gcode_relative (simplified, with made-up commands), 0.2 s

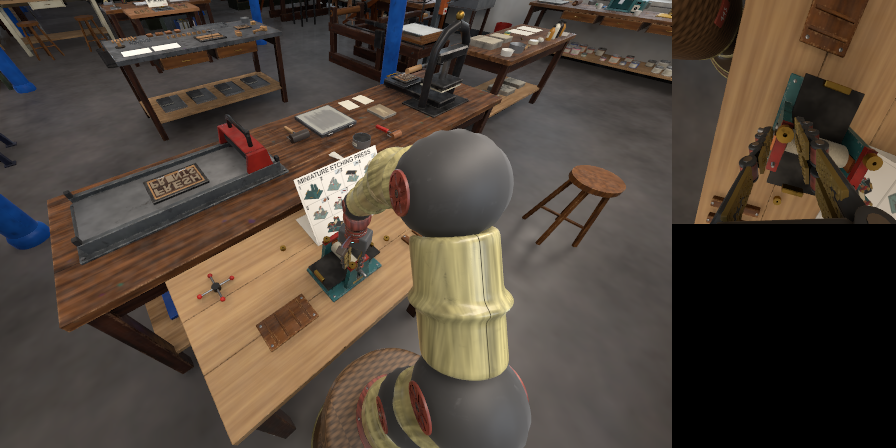R 442 -130 155, 0 0 -100, 85 53 0, 33. Base. Head -29 48. Camera 45 152 902, 58 -32 -75, -48 -88 0

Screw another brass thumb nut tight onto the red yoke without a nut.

G91 G1 X0.3 Y-0.8 Z-0.2 A0.0 B0.0 C23.5 S32.7
